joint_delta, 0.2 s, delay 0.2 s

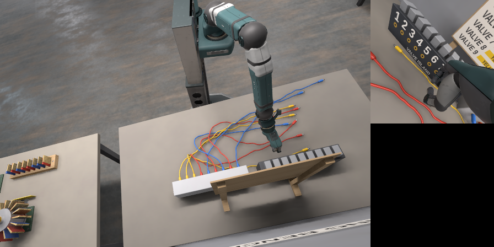R joints 66 65 94 -14 1, 316 -540 886, 0 3 -100, 39 -92 -3, 6, tips 18 32 106, 18 62 108, 6 44 74. Torso joints 817. Base. Camera 68 -921 2004, -18 43 -89, 98 3 -18

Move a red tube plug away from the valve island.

R480521494458664499t500500500i500500500m500500500 B500500500
